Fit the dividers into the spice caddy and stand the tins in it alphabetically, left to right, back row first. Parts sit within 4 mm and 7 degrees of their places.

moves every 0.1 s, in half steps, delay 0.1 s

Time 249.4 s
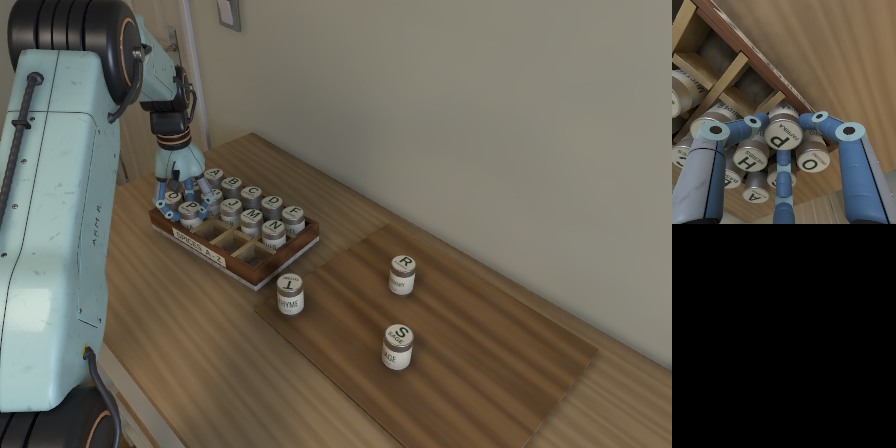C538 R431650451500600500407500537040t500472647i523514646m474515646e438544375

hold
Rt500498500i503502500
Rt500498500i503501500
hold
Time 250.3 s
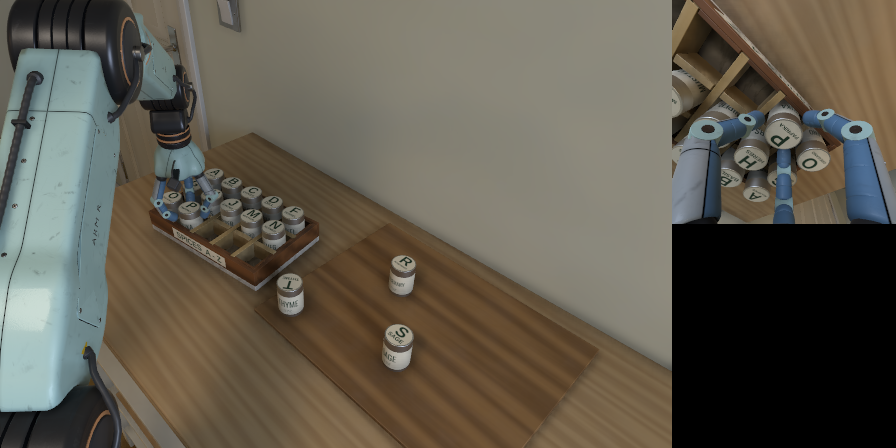C538 R431649451500600500407500537050t500467646i529517646m471516646e439544375

R524456490500502500500
R552464482499504499500
R575478473499506499500
R592488468500508500500
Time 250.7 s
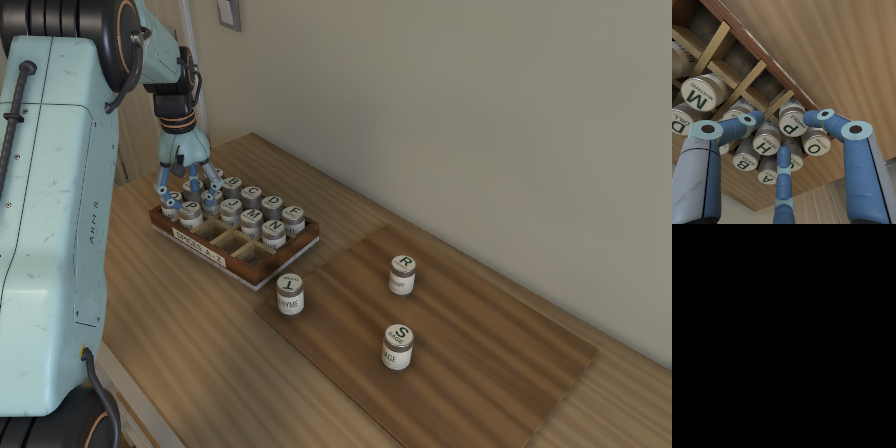C538 R437641449500600500408500538050t500467646i529517646m471517646e441538371

R598496465500508500500
R601498462500506500500
R602500464500506500500
R601500465499508499500
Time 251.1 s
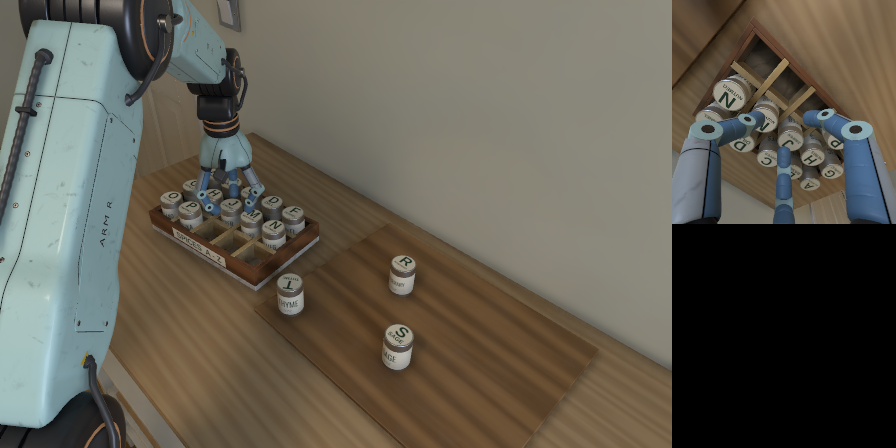C538 R458639441500600500410499543050t500467646i529517646m471517646e451533365

R598500465499508499500
R598500465499506499500
R599500464500506500500
R599500464500508500500
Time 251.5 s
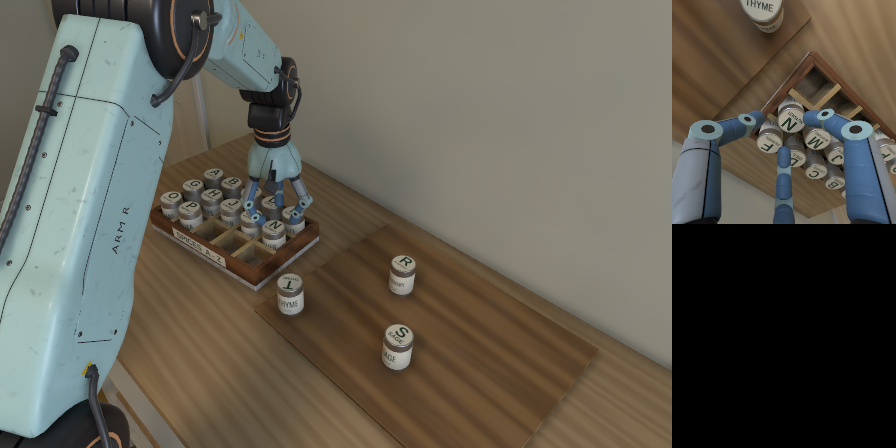C538 R480639433500600500412500548050t500467646i529517646m471517646e461531361

R601500465499508499500
R601500465499506499500
R599500464500506497500
R599500464500508497500
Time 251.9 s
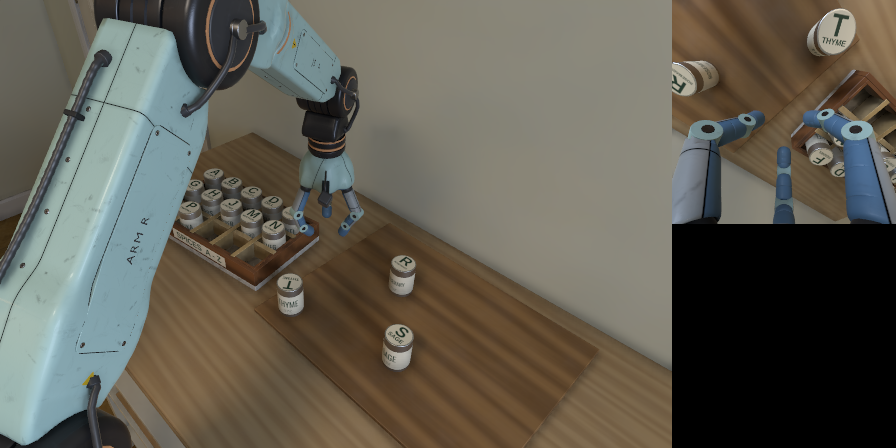C538 R502639425499600500415499553050t500467646i529517646m471517646e471531357

R595502465500508500500
R585504469500506500500
R574504475
R558506479499504499500
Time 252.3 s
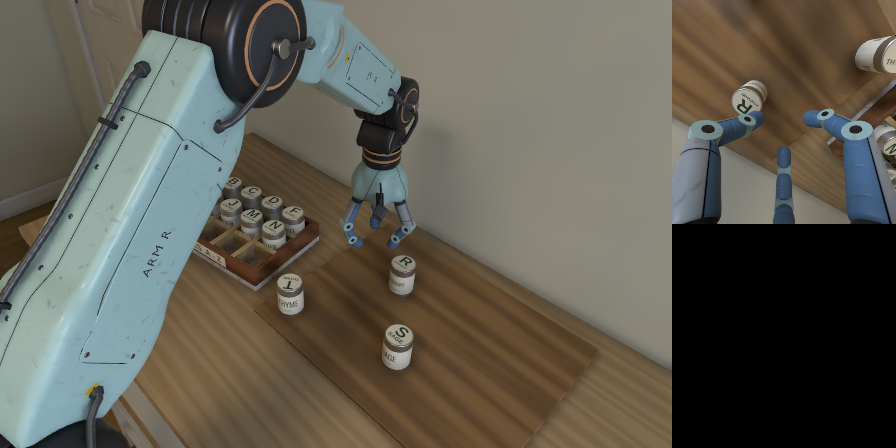C538 R522639417499600500418499557050t500467646i529517646m471517646e480533354

R541506485
R527508490501502499500
R514508494501502499500
R506504497
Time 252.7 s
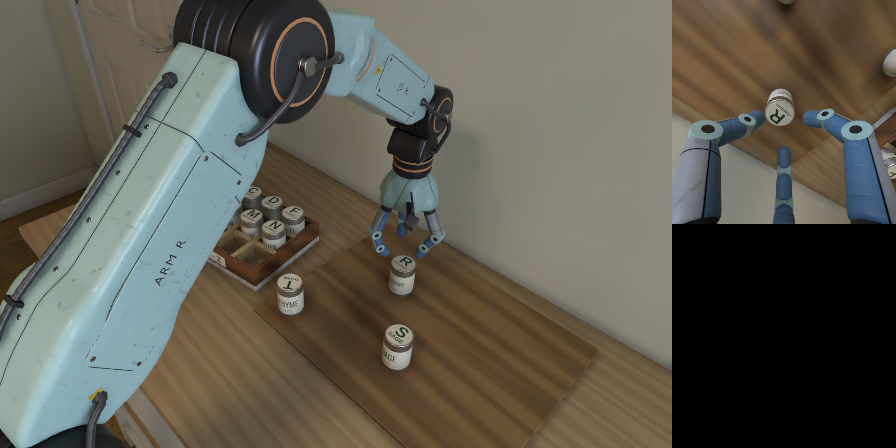C538 R532641414500600500419499559050t500467646i529517646m471517646e485536354

hold
hold
R499514499
R499528496
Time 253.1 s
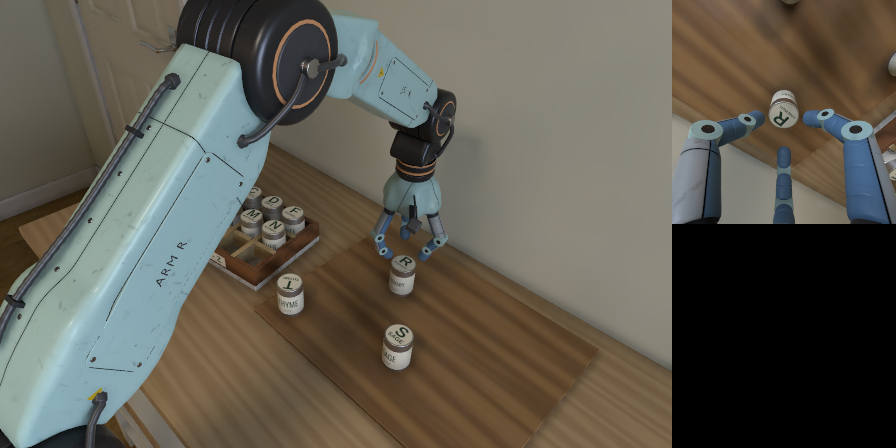C538 R533642413500600501420500559050t500467646i529517646m471517646e485536353

R500534497
R500532500
R500526500
R500520500
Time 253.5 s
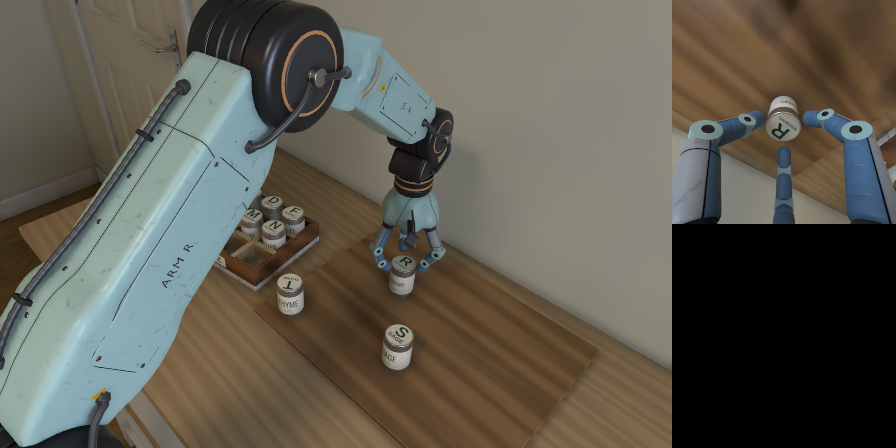C538 R533649413500600500420500559050t500467646i529517646m471517646e487538355

R500514500
R500508500
hold
hold
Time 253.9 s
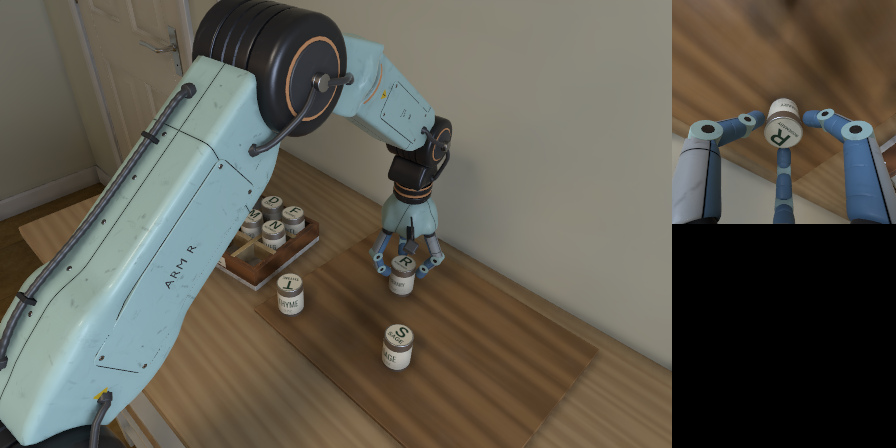C538 R533651413500600500420500559050t500467646i529517646m471517646e487540356

Rt500504500i496498500m504498500
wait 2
Rt500503500i496498500m504498500
Rt500503500i496498500m504498500
Rt500499500i501500500
R500502500t500503499i496497498m504497498
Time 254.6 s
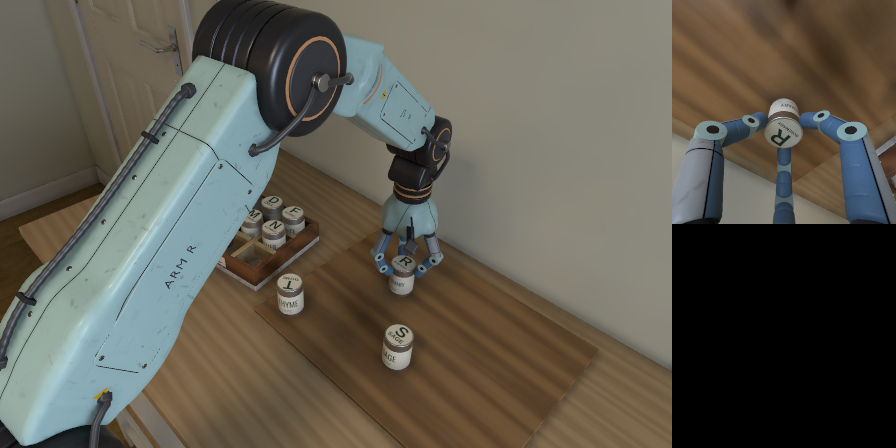C538 R533651413500600501420500559041t500471646i525514647m476514647e487540356

Rt500510497i487492495m512493495
Rt500517494i479488490m519489490
Rt500517494i478488490m520488490
Ri480488490
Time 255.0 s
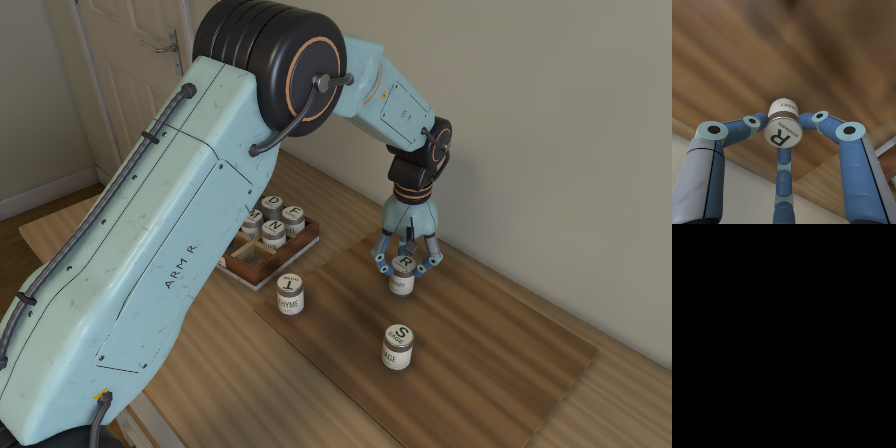C538 R533651413500600500420500559037t500472646i523513646m477513646e488540356

hold
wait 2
R500498500
R500490500
R500480500
